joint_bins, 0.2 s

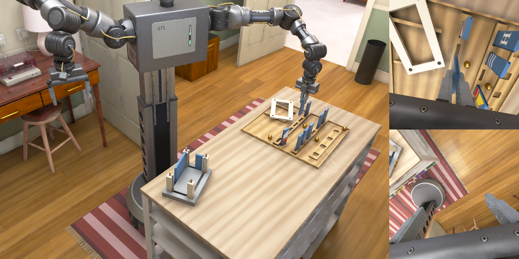R joints -2 127 3 123 -68 31 130, 344 -505 446, 0 0 -100, 0 -100 0, 110. L joints 91 80 -117 86 -64 2 29, 376 644 150, 1 0 -100, 92 39 1, 8. Torso joints 912. Base. Camera 1506 -607 1141, -70 37 -61, 45 89 3

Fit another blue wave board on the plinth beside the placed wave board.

127 128 129 128 128 128 128 255 137 127 134 159 112 118 150 1 128 128 128 128
